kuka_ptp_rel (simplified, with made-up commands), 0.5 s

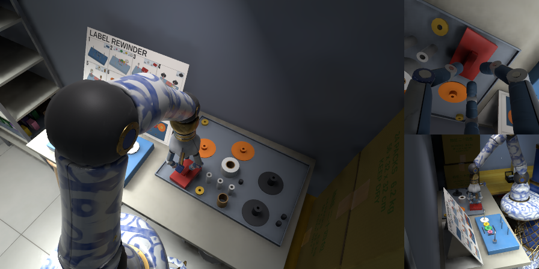R joints 37 13 20 125 -7 43 -74, 397 -114 71, 0 0 -100, 49 87 0, 31, tips 0 -24 147, 20 11 146, -20 12 147. Torso joints 505. Camera -12 -192 756, 61 5 -79, 12 -99 4

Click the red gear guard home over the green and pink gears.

PTP_REL {A1 -0.41, A2 1.26, A3 -0.32, A4 0.38, A5 -0.73, A6 -1.54, A7 0.68}
GRIP(31.4)
